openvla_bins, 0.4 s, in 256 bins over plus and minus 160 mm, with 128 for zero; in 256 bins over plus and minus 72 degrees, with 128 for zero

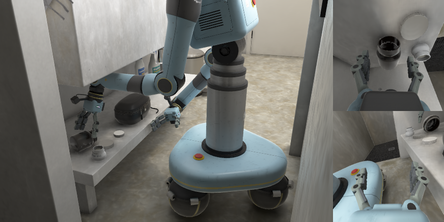R -12 75 1448, -34 49 -80, -90 9 43, 101. L -333 91 1294, -26 96 10, 73 26 -63, 91. Camera 657, -3 -92 -40

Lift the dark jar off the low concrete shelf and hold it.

128 128 128 128 128 128 248 125 138 129 128 127 127 223
